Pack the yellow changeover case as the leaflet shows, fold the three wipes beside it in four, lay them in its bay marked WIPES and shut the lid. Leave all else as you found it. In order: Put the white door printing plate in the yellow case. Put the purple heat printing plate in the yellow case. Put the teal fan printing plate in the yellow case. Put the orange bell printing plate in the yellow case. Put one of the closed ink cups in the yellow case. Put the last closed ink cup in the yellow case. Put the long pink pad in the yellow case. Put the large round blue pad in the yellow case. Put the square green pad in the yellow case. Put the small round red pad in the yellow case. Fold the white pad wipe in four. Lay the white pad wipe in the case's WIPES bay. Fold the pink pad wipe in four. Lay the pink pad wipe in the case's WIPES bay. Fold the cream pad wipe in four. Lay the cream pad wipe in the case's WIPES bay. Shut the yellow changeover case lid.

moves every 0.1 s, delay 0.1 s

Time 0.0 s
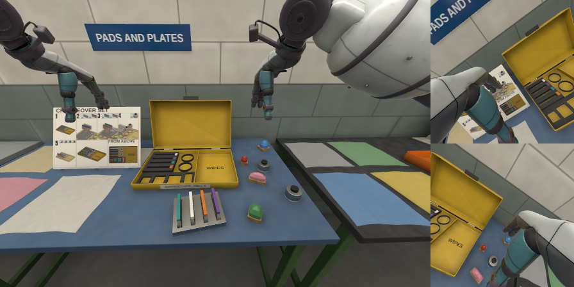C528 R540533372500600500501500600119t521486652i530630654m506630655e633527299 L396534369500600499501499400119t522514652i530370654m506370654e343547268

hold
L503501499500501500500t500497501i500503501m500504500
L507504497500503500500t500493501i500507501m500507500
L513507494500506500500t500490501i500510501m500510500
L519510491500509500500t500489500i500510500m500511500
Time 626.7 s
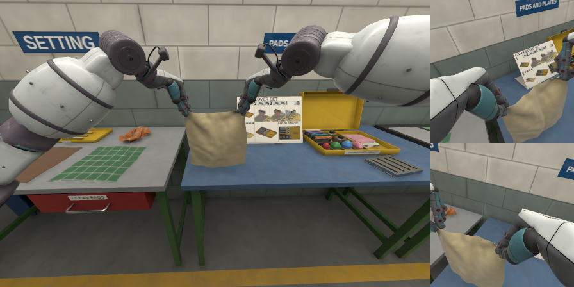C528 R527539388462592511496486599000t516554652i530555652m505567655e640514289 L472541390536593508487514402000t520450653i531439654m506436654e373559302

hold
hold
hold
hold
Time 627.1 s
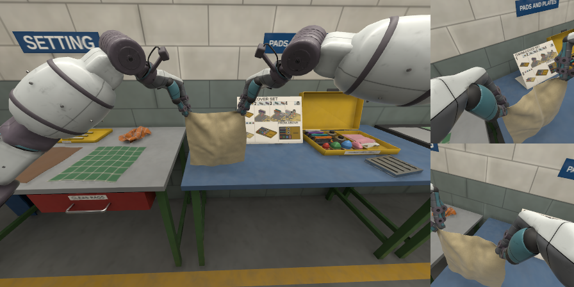C528 R527539388462592511496486599000t516554652i530555652m505567655e640514289 L472541390536593508487514402000t520450653i531439654m506436654e373559302

hold
hold
hold
hold
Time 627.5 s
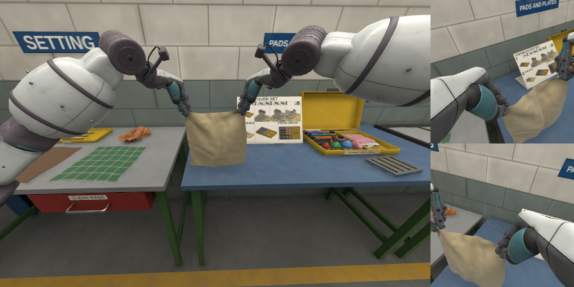C528 R527539388462592511496486599000t516554652i530555652m505567655e640514289 L472541390536593508487514402000t520450653i531439654m506436654e373559302

hold
hold
hold
hold
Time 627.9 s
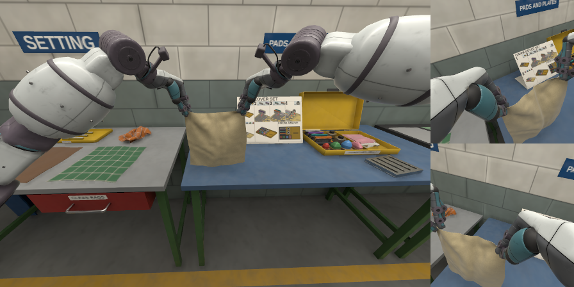C528 R527539388462592511496486599000t516554652i530555652m505567655e640514289 L472541390536593508487514402000t520450653i531439654m506436654e373559302

hold
hold
hold
hold
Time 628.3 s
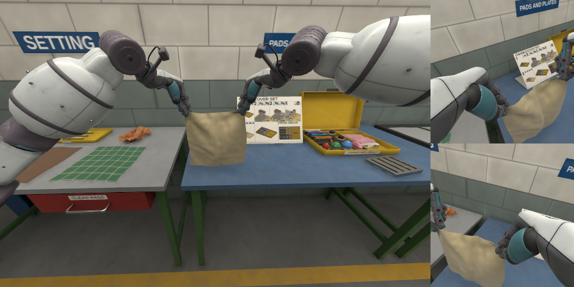C528 R527539388462592511496486599000t516554652i530555652m505567655e640514289 L472541390536593508487514402000t520450653i531439655m506436654e373559302

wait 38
R500500499500501500500 L501500501500501500500
R501500498500502500500 L502500503500502501500
R502500496499504500500 L503500505500504502500
R503499493498506501500 L504499508500506502500
R503499491498508501500 L506499510500508502500
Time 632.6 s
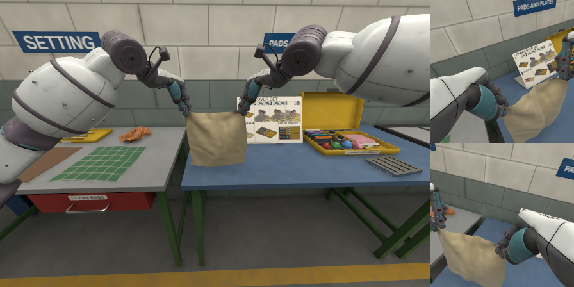C528 R527539387463592512499487599000t516554652i530555652m505567655e640514288 L473541391535593507484514402000t520450653i531439654m506436654e374559303

R504500490498510501500 L506499512500510503500
R504500489497511500500 L507500513500511504500t503484495i498510496
R504499488497511500500 L508500513500511504500t503485495i498509496e514492511
R504499488497511501500t507511496i499496498 L508500513500511504500t503482495i498511496m500505498e513491510
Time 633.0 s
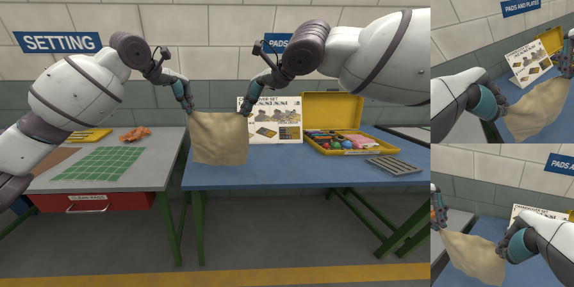C528 R529539383463592514513490599000t516554652i530555652m505567655e641512287 L475540395532595502470513406000t520450653i531439654m506436654e379557307

R504500489497511501500t506510497i499497499 L509498512500511503500t503484495i499510496
R503500489497510500500 L510499512500510503500t504483494i499511495
R502500489497510500500t507511497i499496499e497490499 L511500512501510503500t504481493i499514494m501506497
R501500489497510501500t507514495i499494497m501493496 L512500512501510503500t504478492i499517493m501507496
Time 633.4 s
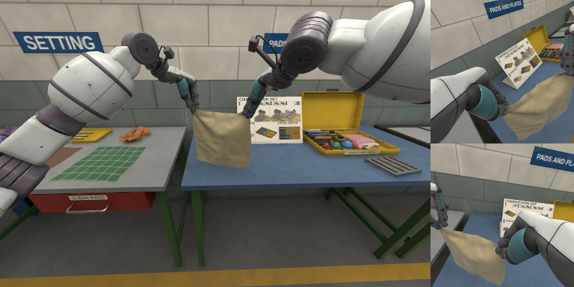C528 R531539378464592517530494595000t516554652i530556653m505567655e641509286 L479540401526596497453510412000t519449653i530437655m505436655e387554313

R500500489498510501500t507511496i499496498m501493497 L514500511501511503500t504481493i499515494
R500500490498510501500t507510497m501494497 L515500510501510504500t504479492i498516493
R500500490497510501500 L516500510502510504500t504476491i497518493m501508496
R500500490497510501500t507512497m500493497 L516499510502510503500t505474489i498520491m501509495
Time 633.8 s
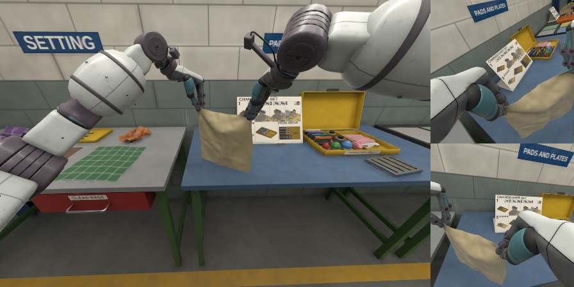C528 R531539374465592519544498590000t515554652i529555652m506567656e639506286 L485540406521598494439508421000t519448653i529437655m505436654e396551318

R499500490498510501500t507511497m500494497 L515500510501510503500t505476491i500519492m501508496
R499500491498510501500 L516500510501510503500t505474489i499520491m502509495
R499501491498510501500 L517500509502510503500t503472488
R499501492498510502500 L517500508502510503500
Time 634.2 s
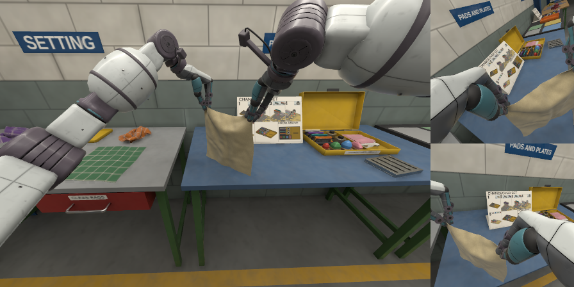C528 R531539370466591521555501583000t515554652i529555652m505567656e638505287 L491540409516598493429507430000t522448653i534438655m505438654e403548321

R498501493498510502500e492504510 L518501507502510503500
R497501493498510502500e492505511 L519501507502510503500t502479492i495515494m500506497
R497503493498510501500t508512497m501493497 L520501507502511503500t501482494i495513495m500505498
R498502493498510501500t507510497 L519501506502510502500t501488496i496510496m500503499
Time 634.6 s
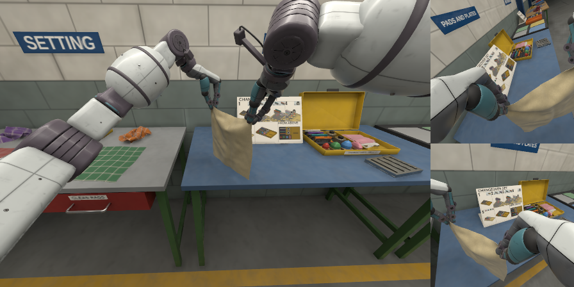C528 R530539367466591524567505574000t515554652i529555652m505567656e635505290 L498541413511599494419506442000t522448653i533437655m506437654e413545325

R498501493498509502500t508512496 L519501505502510502500t503484494i498513495m500504498
R497501494498509502500t507511497 L518501505503510503500t503485495i499512496
R497501495498509502500 L519501505503510503500t503483494i499513495
R497502496498508502500 L518502504502509502500t504481493i499515494m501505498
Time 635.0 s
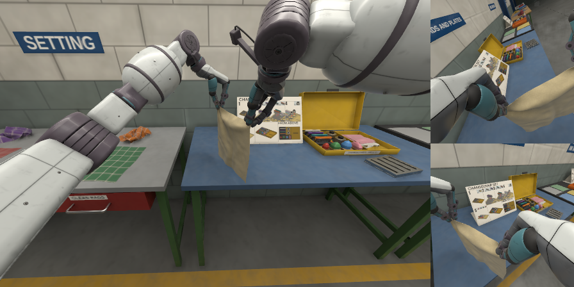C528 R529540364467591527578509562000t515554652i529555652m505567656e631504294 L507541415506600496410504457000t520449653i530437655m505437654e426541328

R498502497498508502500 L517502503502508502500t503486496i500511496m501504499
R498502497498508502500 L516502502502508502500
R497502497499507503500e494496503 L517501501503508502500
R497502497499507503500e494492501 L517501501503508501500t502486495
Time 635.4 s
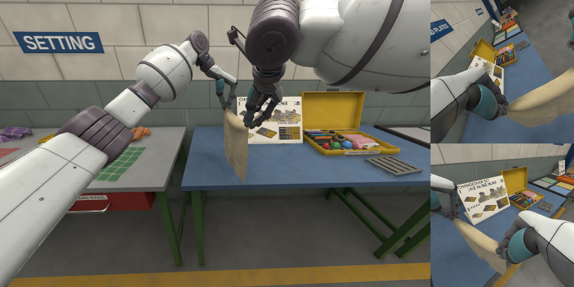C528 R529541363468590529583513554000t515554652i529555652m505567656e629503295 L513542417503600498405502467000t520449654i531437655m506437655e432539329

R497502498499507503500e494490500 L517501501502509501500
R497501498499507502500 L516502501502509502500
R498502498498507502500 L516502501502508502500
R498501498498506502500 L514502501502506501500
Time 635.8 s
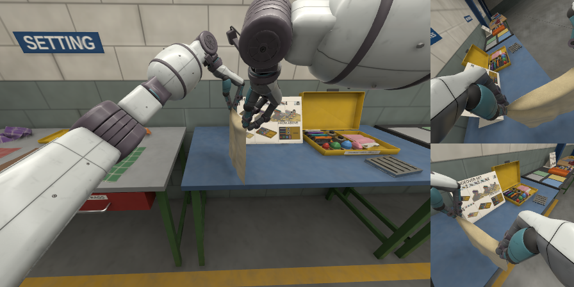C528 R527541362467589531588517543000t515554652i529555652m505567656e626500296 L521543417501600501402501481000t520449654i531437655m506437655e443535330

R498501499499505502500 L511501501502505501500
R498501499 L507500501501504501500
R499501499500501501500 L504499500
L502500500501501500500
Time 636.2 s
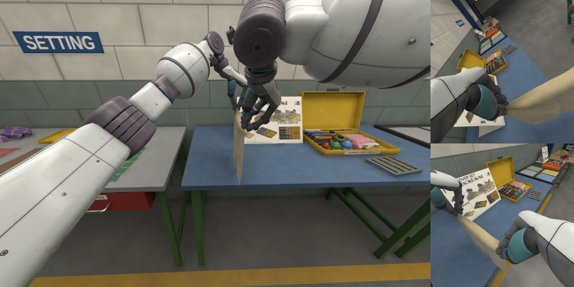C528 R526542361467589532590520538000t515554652i529555652m505567656e625500297 L525543418500600503401500488000t520449654i531437655m506437655e447534330

hold
L500501500500500500500
hold
hold
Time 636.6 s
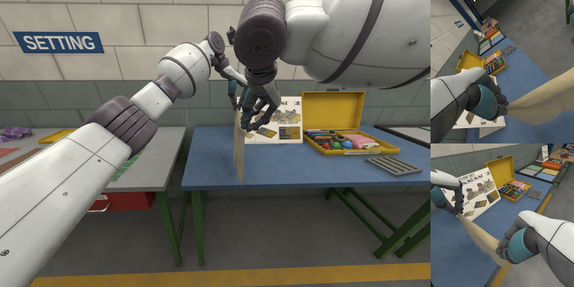C528 R526542361466589532590521538000t515554652i529555652m505567656e625500297 L525543418500600504401500489000t520449654i531437655m506437655e447534330

hold
hold
hold
hold
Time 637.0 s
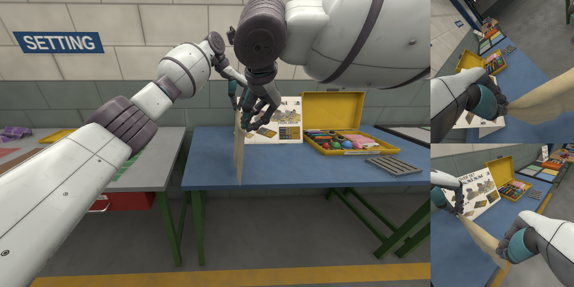C528 R526542361466589532590521538000t515554652i529555652m505567656e625500297 L526543418500600503401500489000t520449654i531437655m506437655e447534330

hold
hold
hold
hold
